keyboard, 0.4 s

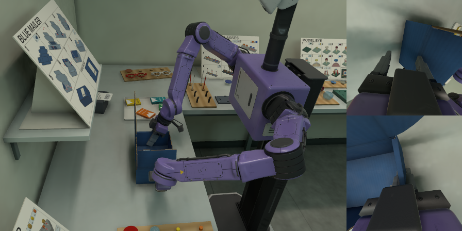R -45 817 1023, -42 90 -7, -14 1 99, 13. L 8 768 748, -9 78 62, -11 -63 77, 69. Base. Camera 1661, 4 54 84, 100 -8 0

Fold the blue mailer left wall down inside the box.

R> x13 L> a4 r9 w33 k3
